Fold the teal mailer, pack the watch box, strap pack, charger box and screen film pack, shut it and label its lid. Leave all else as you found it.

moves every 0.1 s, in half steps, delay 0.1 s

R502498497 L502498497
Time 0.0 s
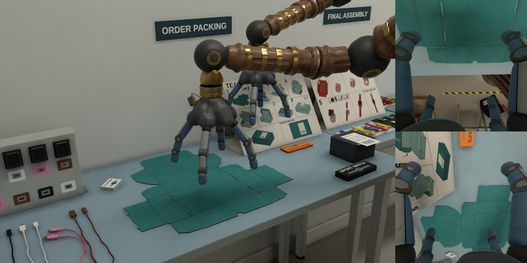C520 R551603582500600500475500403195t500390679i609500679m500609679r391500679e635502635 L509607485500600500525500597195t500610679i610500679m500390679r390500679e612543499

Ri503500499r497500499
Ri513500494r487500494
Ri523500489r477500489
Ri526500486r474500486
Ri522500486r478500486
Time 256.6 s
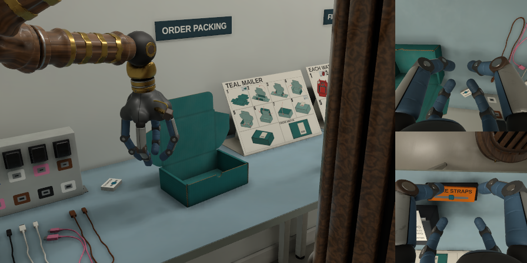C520 R625626541500600500402500521098t500441679i558500679m500559679r441500679e705491526 L468600481502600506486506401043t500531679i531500679m500469679r469500679e416510388

R501506498
R501506498
R503506499
R503506499
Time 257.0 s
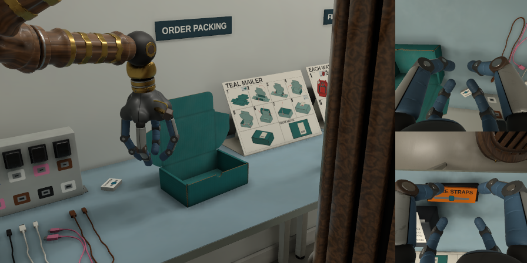C520 R625628541500600500402500521098t500441679i558500679m500559679r441500679e705492526 L468600481502600506486506401043t500531679i531500679m500469679r469500679e416510388

R503506499
R503504499
R501502498
hold
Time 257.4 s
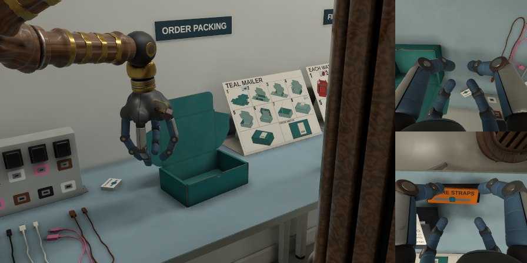C520 R626629541500600500402500521098t500441679i558500679m500559679r441500679e704493526 L468600481502600506486506401043t500531679i531500679m500469679r469500679e416510388

hold
hold
Re504512489
Re514534462
Re519548444
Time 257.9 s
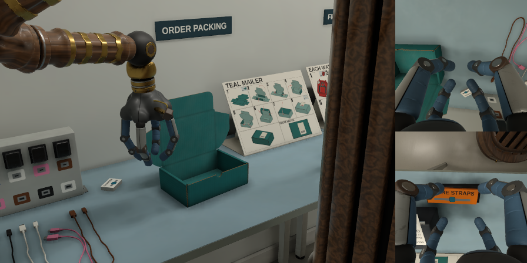C520 R626629542500600500402500521098t500441679i558500679m500559679r441500679e706496522 L468600481502600506486506401043t500531679i531500679m500469679r469500679e416510388

Re518554439
Re513554439
Re509556439
Re504556438
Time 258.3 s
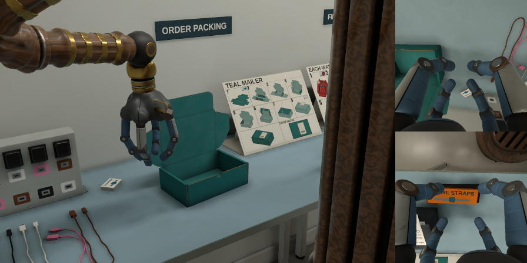C520 R626629541500600500402500521098t500441679i558500679m500559679r441500679e709504511 L468600481502600506486506401043t500531679i531500679m500469679r469500679e416510388

Re501558436
Re496558436
Re491558438
Re489546450
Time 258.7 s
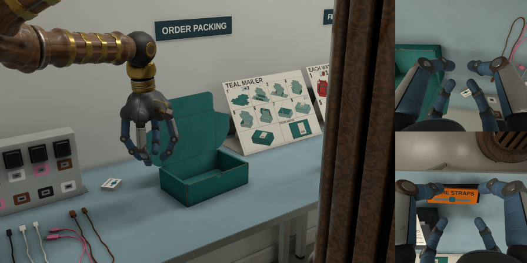C520 R626629541500600500402500521098t500441679i559500679m500559679r441500679e710516497 L468600481502600506486506401043t500531679i531500679m500469679r469500679e416510388

hold
hold
hold
hold
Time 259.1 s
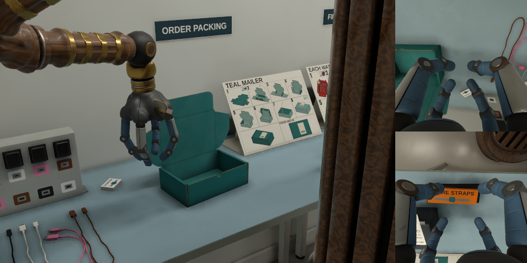C520 R626629541500600500402500521098t500441679i559500679m500559679r441500679e709522491 L468600481502600506486506401043t500531679i531500679m500469679r469500679e416510388

hold
R500524496e497490526
R500552496e493480553
R499560497e488482559
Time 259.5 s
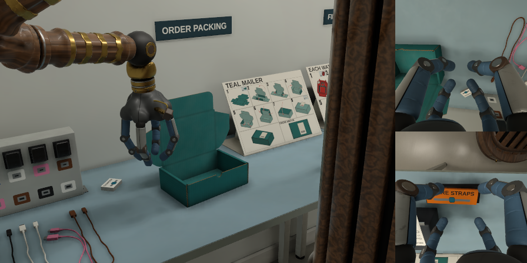C520 R626631541500600500402500521098t500441679i559500679m500559679r441500679e709521493 L468600481502600506486506401043t500531679i531500679m500469679r469500679e416510388

R501552498e486488550
R501538498e487492536
R501524498e490494526
R501510498e494496515
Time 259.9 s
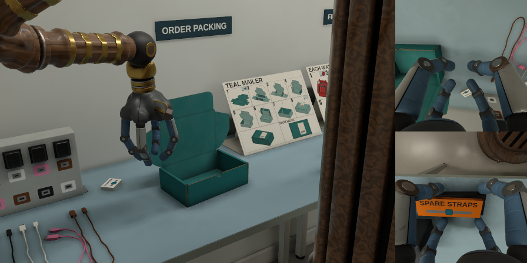C520 R625643541500600500402500521098t500441679i559500679m500559679r441500679e706518503 L468600481502600506486506401043t500531679i531500679m500469679r469500679e416510388

hold
hold
R501500498
hold
hold
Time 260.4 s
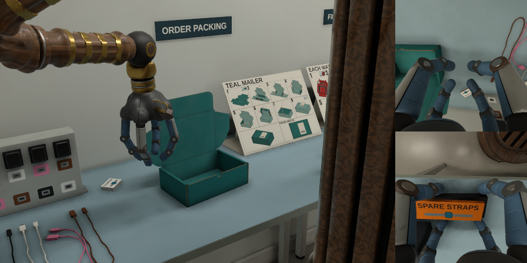C520 R626645541500600500402500521098t500441679i559500679m500559679r441500679e705518505 L468600481502600506486506401043t500531679i531500679m500469679r469500679e416510388

Rt500505500i495500500m500495500r505500500
hold
Rt500505500i495500500m500495500r505500500
Rt500505500i495500500m500495500r505500500
Rt500505500i495500500m500495500r505500500
Rt500505500i495500500m500495500r505500500
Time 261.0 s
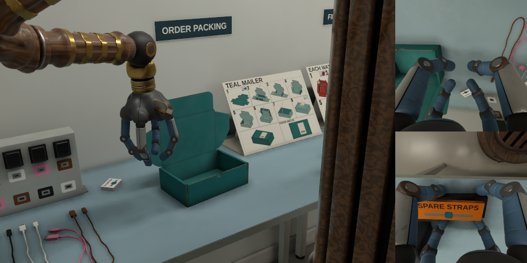C520 R626645541500600500402500521087t500447679i554500679m500553679r446500679e705518505 L468600481502600506486506401043t500531679i531500679m500469679r469500679e416510388

Rt500501500i495500500m500495500r505500500
Rt500499500i495500500m500495500r505500500
Ri495500500m500499500r501500500
Rt500506498i494500498m500494498r506500498
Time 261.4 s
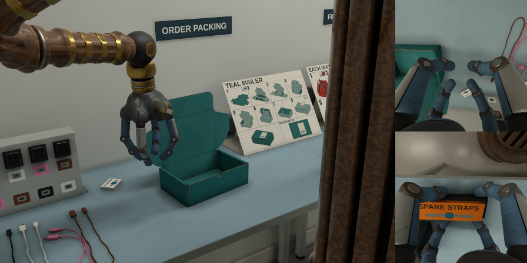C520 R626645541500600500402500521079t500450679i549500679m500548679r451500679e705518505 L468600481502600506486506401043t500531679i531500679m500469679r469500679e416510388

Rt500511497i488501496m501488496r512500496
Rt500515496i482501494m501482494r518500494
R499496497r517499494
R499494497t500510497r516497495
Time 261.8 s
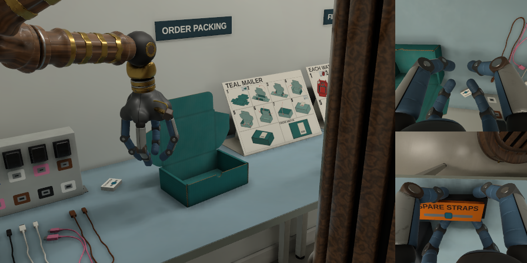C520 R626645541500600500402500521072t500454678i546499678m498545678r454502678e705518505 L468600481502600506486506401043t500531679i531500679m500469679r469500679e416510388

R501490498i485503495m503485495
R501484498i486504495r515495495
R499476497m504486495
R499468497
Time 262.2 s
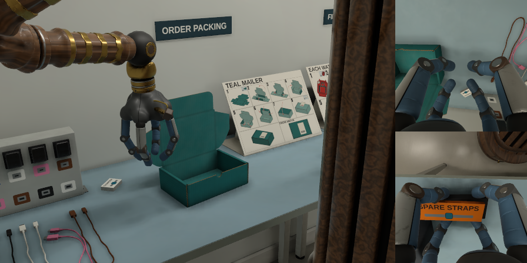C520 R626643541500600500402500521070t500454678i545498678m498544678r455503678e706517505 L468600481502600506486506401043t500531679i531500679m500469679r469500679e416510388

R499472497t500510497i486505495r515494495
hold
R500496500
Ri486507495m505486495
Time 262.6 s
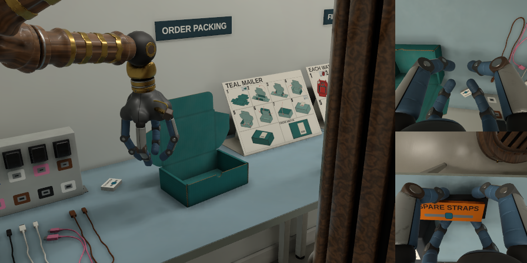C520 R625638541500600500402500521070t500454678i544498678m497544678r455502678e707514505 L468600481502600506486506401043t500531679i531500679m500469679r469500679e416510388

hold
hold
R480482496i486507495r515493495
R458466493
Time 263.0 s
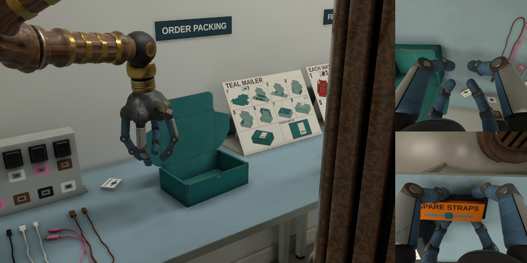C520 R624637541500600500402500521070t500454678i545498678m497544678r455502678e707514506 L468600481502600506486506401043t500531679i531500679m500469679r469500679e416510388

R437462490
R422466489
R408466488i486508495m506486496r515492495
R406466489
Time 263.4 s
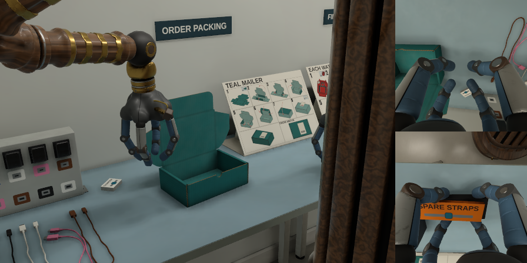C520 R608629539500600500402500521070t500454678i545498678m497544678r455502678e700519512 L468600481502600506486506401043t500531679i531500679m500469679r469500679e416510388

R403468490
R401470489
R400472486i486509495m507486495r516491494
R401472489500498500500
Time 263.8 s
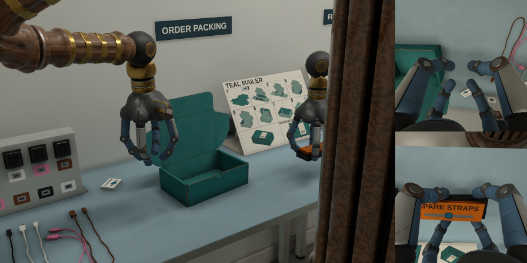C520 R586623537500600500402500521070t500454678i545499678m497544678r455502678e686527521 L468600481502600506486506401043t500531679i531500679m500469679r469500679e416510388

R403474490
R402474491502498501500
R402476491
R400480490502498501500t500510496i486510495m508486495
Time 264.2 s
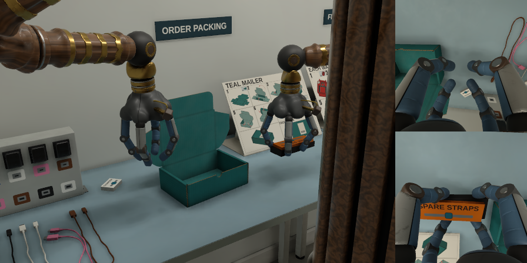C520 R567618535501600500402501520070t500454678i545499678m497544678r455502678e672533527 L468600481502600506486506401043t500531679i531500679m500469679r469500679e416510388

R399488488500496500500
R400494486
R401500484501498503500i486510495m509486495r515490495
R402506480
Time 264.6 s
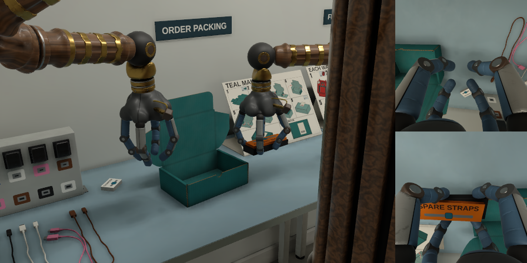C520 R545616533501600499402501518070t500454678i545499678m497544678r455502678e651540533 L468600481502600506486506401043t500531679i531500679m500469679r469500679e416510388

R402506478501496503500
R402506478
R402504480
R403504481503498502500
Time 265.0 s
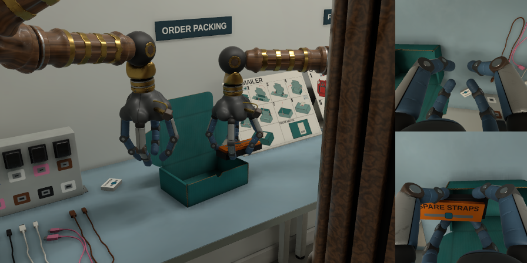C520 R520618528501600499401501516070t500454678i545499678m497544678r455502678e624545534 L468600481502600506486506401043t500531679i531500679m500469679r469500679e416510388

R410506484
R420508488501498503500e418492503
R433514493m510486495r515489495e432490503
R449516497
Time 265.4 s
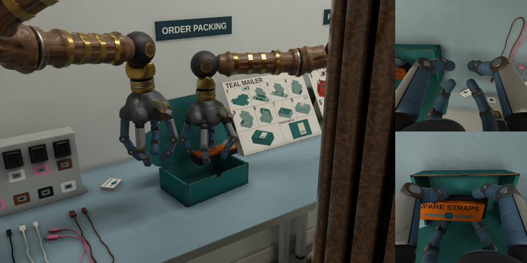C520 R504620524502600499401502515070t500454678i545499678m497544678r455502678e609544534 L467600481502600506486506401043t500531679i531500679m500469679r469500679e416510388

R473512499
R493502501
hold
Rm511486495
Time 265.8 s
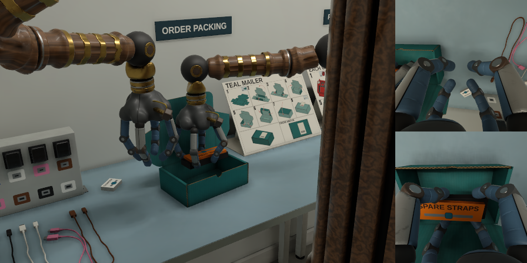C520 R498622524501600500401501515070t500454678i545499678m498544678r455501678e601543533 L468600481502600506486506401043t500531679i531500679m500469679r469500679e416510388

hold
hold
R503498502502498501500
R505498503
hold
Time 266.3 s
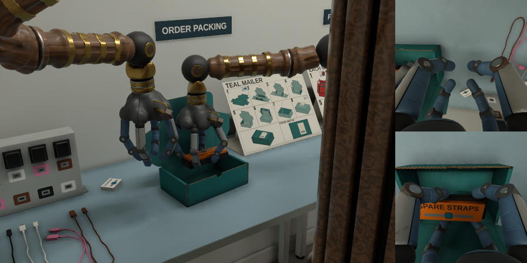C520 R498622524500600500401500514070t500454678i545499678m498544678r455501678e602543533 L468600481502600506486506401043t500531679i531500679m500469679r469500679e416510388

hold
hold
R500524500
R499550502
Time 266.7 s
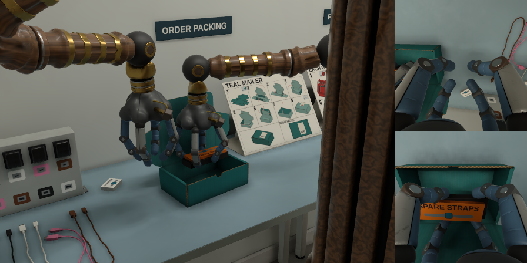C520 R498623525500600500401500514070t500454678i545499678m498544678r455501678e602544533 L468600481502600506486506401043t500531679i531500679m500469679r469500679e416510388

R500558500
R502550501
R503546499e490504492
R503542499
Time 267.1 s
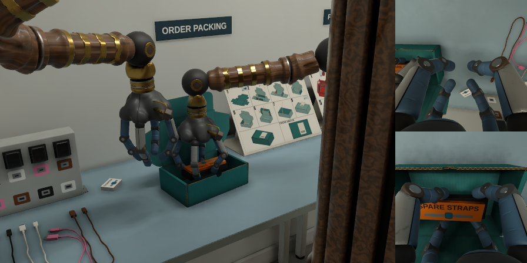C520 R498634525501600500401500514070t500454678i545499678m498544678r455501678e601546530 L468600481502600506486506401043t500531679i531500679m500469679r469500679e416510388

R504534500
R503528499
R503520499
R503514499
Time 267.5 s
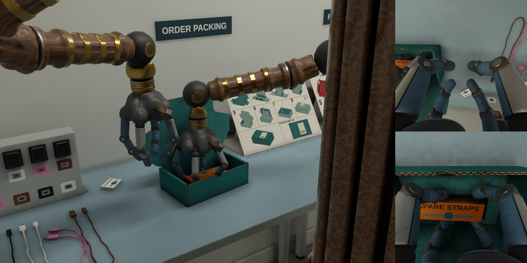C520 R498642525500600500401500514070t500454678i545499678m498544678r455501678e600547528 L468600481502600506486506401043t500531679i531500679m500469679r469500679e416510388

R503506499
hold
hold
Lt500487500i492500500m500508500r492500498
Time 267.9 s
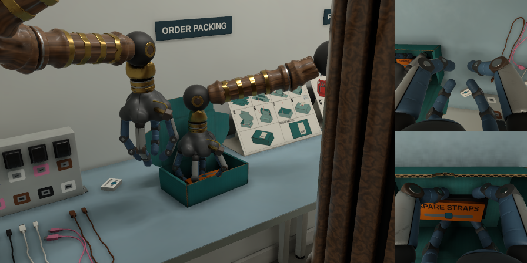C520 R498644525500600500401500514070t500454678i545499678m498544678r455501678e599548527 L468600481502600506486506401043t500531679i531500679m500469679r469500679e416510388

Lt500479494i482500492m500518492r482500505
Lt500471483m500518491r481500505
Lt500469476i483500490m500517490r481500504
Lt500474478i484500489m500516489r480500503
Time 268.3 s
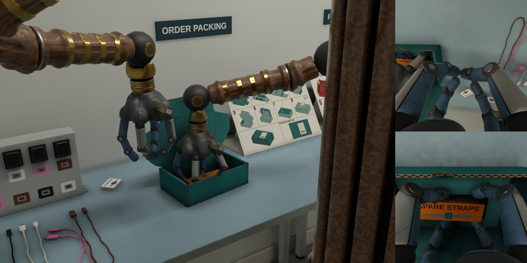C520 R498644525500600500401500514070t500454678i545499678m498544678r455501678e599548527 L468600481502600506486506401002t500506669i515500672m500485672r453500683e416510388

Lt500479482i484501489m500516489r480500502
Lt500480482i484502489r480500501
Lt500480482i484504489m500516489r480500500
Lt500479476m500516489r480500499
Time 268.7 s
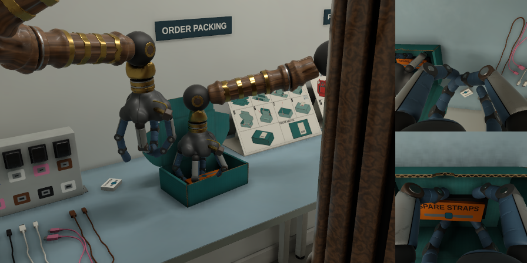C520 R498644525500600500401500514070t500454678i545499678m498544678r455501678e599548527 L468600481502600506486506401000t500497664i513495671m500485672r430500685e416510388

Lt500477473m500516489r480500497
Lt500477476r480500496
Lm501516489r480500495
Lt500478476m501516489r480500494
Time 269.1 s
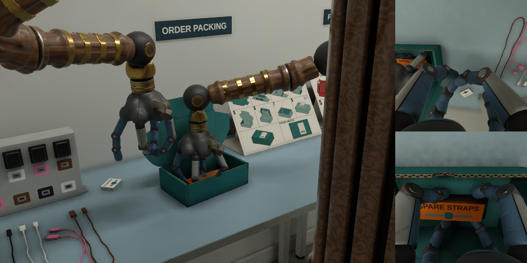C520 R498644525500600500401500514070t500454678i545499678m498544678r455501678e599548527 L468600481502600506486506401000t500495664i513493671m499482672r406500682e416510388

Lt500478475r480500493
Lt500478474m500516490r481500492
L503498502t500478473r481500491
Lt500478472m500516490r484500491
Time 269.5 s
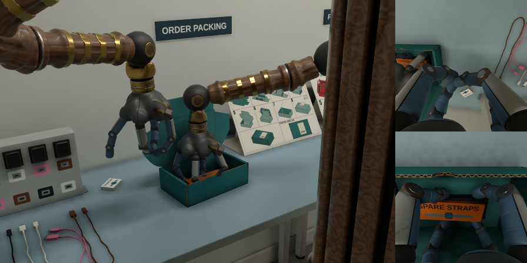C520 R498644525500600500401500514070t500454678i545499678m498544678r455501678e599548527 L468600481502600506486506401000t500492662i513493671m500480672r382500674e416510388

Lt500479472m500516490r487500492
Lt500490483i486500487m501515489
Lt500493487i487498487m501515489
Rt500505499i493504498m504493498r508496498 L497492505t500495489i487498487m501515489
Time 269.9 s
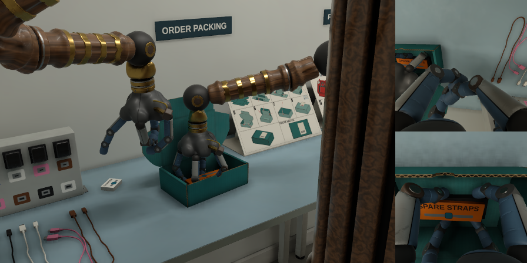C520 R498644525500600500401500514070t500454678i545499678m498544678r455501678e599548527 L468600481502600506486506401000t500470632i495502657m499488667r367500666e416510388

Rt500501500i499500500m500499500r501500500 L488482518t500497491i488498485m501514488
Rt500499500i501500500m500501500r499500500 L482474529t500498494i489498485m501514488
Rt500498500i502501500m501502500r499499500 L478472531i490498485m501514488
R503496499t500498500i502501500m501502500r498499500 L476472535i491498485m501513487
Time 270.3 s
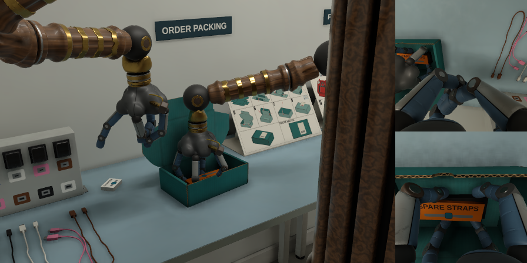C520 R498644525500600500401500514074t500453678i546498678m496546678r453503678e599548527 L464596487502600506486506401000t500465620i483501642m499497660r366500665e415508391

R503494499t500497500i503501500m501503500r497499500 L473474540i491499485m501513487
R503488499t500491500i511502500m502510500r490498500 L470476543i491499485m501513487
R503482499t500490500i511502500m503511500r490498500 L470478545i491499485m501513487
R503472499t500494500i508501500m502508500r493498500 L472480546500498500500i492499484m501512487e495484538
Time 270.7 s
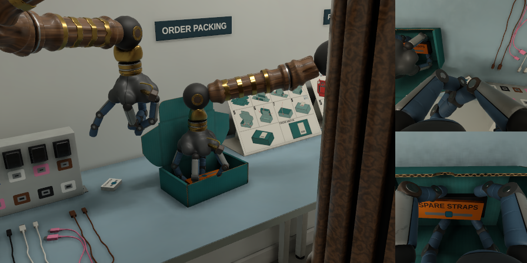C520 R498642525500600500401500514086t500446678i552499678m498552678r447501679e600548528 L458591495502600506486506401000t500465617i481501638m498500658r366500665e413506396

R503458499 L471480548m502512487e496484541
R505442496 L471480548502494501500i492499485m502512487e498488540
R507428492 L473482549500486500500
R512426486 L475482550500480500500
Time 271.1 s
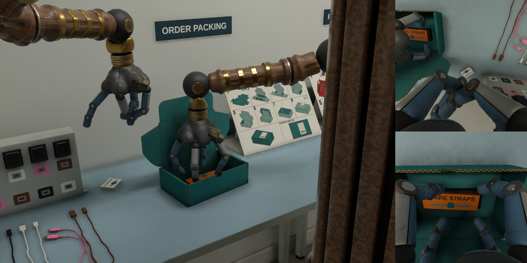C520 R498632524500600501401500514095t500443678i557500678m499557678r443500679e601546530 L451587505502600506490506401000t500464616i481501637m498500657r366500665e412502404

R521432475e515490515 L476484551500478500500
R538438480e530490517 L476486551499474502500
R562440500 L478486552497470501500
R581442520 L482488554497468501500
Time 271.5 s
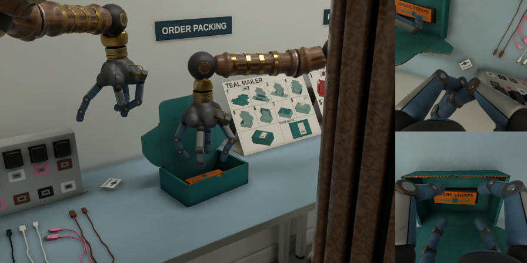C520 R504618521499600501401499514095t500443678i558500678m499557678r443500679e607545533 L444584517502600505508504400000t500464616i481501637m498501657r366500665e413502413

R591446525 L484488553497468501500i492499485m502512487e511498554
R593450526 L485490551499468502500e512496552
R591450525 L484490553499468502500m503512487e514496553
R591446525 L487492552500468500500
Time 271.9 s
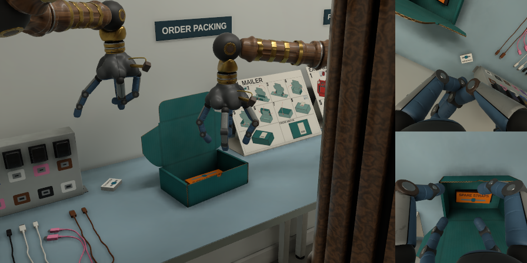C520 R525605527499600501401499514095t500443678i558500678m499557678r443500679e630542536 L440582530501600502535502407000t500464615i481501637m498501657r366500665e416502427

R592446524e577474513 L487492552499468502500
R589444524e577468510 L490494551499470502500
R589444524 L491494552499472502500
R588444526 L491496550499476502500
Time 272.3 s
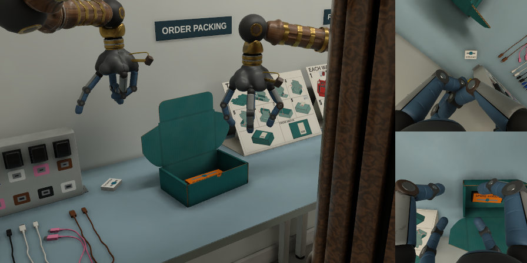C520 R542594532499600501401499514095t500443678i558500678m499557678r443500679e644538537 L437581540501600501554500416000t500464615i480501636m498501657r366500665e419501435

R587444525 L492498544499480502500
R587442525 L493500542502484501500
R587442525 L494500540502486501500i493499485
R586444527 L496500528502488501500m503512487
